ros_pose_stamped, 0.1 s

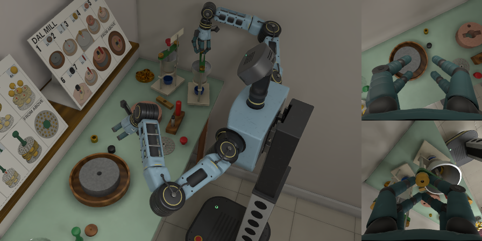R 480 -393 257, 6 14 -99, -86 51 2, 19, tips 18 -17 130, 19 19 131, -19 5 126, -19 -5 126. L 466 282 300, 55 -7 -83, -27 -96 -10, 39, tips 18 27 131, 19 -28 131, -19 -27 131, -19 27 131. Base. Camera -149 1011 1386, 31 -61 -73, -87 -49 4
right_pose: {position: {x: 0.4797, y: -0.3926, z: 0.2568}, orientation: {x: -0.493, y: 0.866, z: 0.047, w: 0.062}}
right_gripper: {position: 0.0195}
right_thumb: {thumb_x: 0.0177, thumb_y: -0.0165, thumb_z: 0.1299}
right_index: {index_x: 0.0186, index_y: 0.0191, index_z: 0.1311}
right_middle: {middle_x: -0.0186, middle_y: 0.0047, middle_z: 0.1264}
right_ring: {ring_x: -0.0186, ring_y: -0.0046, ring_z: 0.1264}
left_pose: {position: {x: 0.4659, y: 0.2819, z: 0.2997}, orientation: {x: -0.945, y: 0.147, z: -0.292, w: 0.006}}
left_gripper: {position: 0.0388}
left_thumb: {thumb_x: 0.0181, thumb_y: 0.0273, thumb_z: 0.1313}
left_index: {index_x: 0.0186, index_y: -0.0277, index_z: 0.1307}
left_middle: {middle_x: -0.0186, middle_y: -0.0271, middle_z: 0.1308}
left_ring: {ring_x: -0.0186, ring_y: 0.0273, ring_z: 0.1306}
base: {forward: 0.0000, left: 0.0000, turn_left: 0.000}

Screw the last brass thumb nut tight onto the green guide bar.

right_pose: {position: {x: 0.4844, y: -0.3955, z: 0.2571}, orientation: {x: -0.366, y: 0.927, z: 0.038, w: 0.068}}
right_gripper: {position: 0.0051}
right_thumb: {thumb_x: 0.0181, thumb_y: 0.0152, thumb_z: 0.1110}
right_index: {index_x: 0.0186, index_y: -0.0289, index_z: 0.0951}
right_middle: {middle_x: -0.0186, middle_y: -0.0264, middle_z: 0.1003}
right_ring: {ring_x: -0.0186, ring_y: 0.0265, ring_z: 0.1003}
left_pose: {position: {x: 0.4661, y: 0.2820, z: 0.2997}, orientation: {x: -0.945, y: 0.147, z: -0.292, w: 0.007}}
left_gripper: {position: 0.0394}
left_thumb: {thumb_x: 0.0181, thumb_y: 0.0272, thumb_z: 0.1313}
left_index: {index_x: 0.0186, index_y: -0.0279, index_z: 0.1307}
left_middle: {middle_x: -0.0186, middle_y: -0.0271, middle_z: 0.1307}
left_ring: {ring_x: -0.0186, ring_y: 0.0275, ring_z: 0.1306}
